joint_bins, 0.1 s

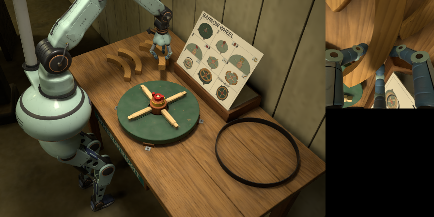R joints -1 37 94 1 44 12, 525 14 107, -1 1 -100, 98 -20 -1, 35, tips 0 -31 147, 19 12 145, -20 12 145. Torso joints 292. Base. Camera -242 -1194 1207, 37 58 -73, 84 -54 0

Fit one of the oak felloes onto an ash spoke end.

137 128 126 129 130 119 36 128 128 128 128 128 128 128 128 128 128 128 128 128
